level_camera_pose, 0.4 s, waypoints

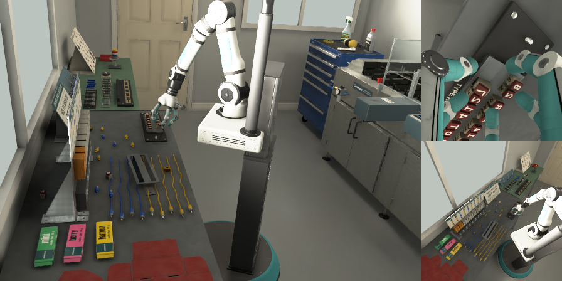R -185 810 1918, -27 96 -13, -96 -26 9, 63, tips 0 -39 147, 37 -12 146, 23 32 147, -23 32 147, -37 -12 146. Base. Camera 883, 4 42 90, 100 -8 0
R454702730473596487404474509063t500500500i500500500m500500500r500500500l500500500 B500500500

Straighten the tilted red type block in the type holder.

R454703729473595487404474511063t500501500m500501499
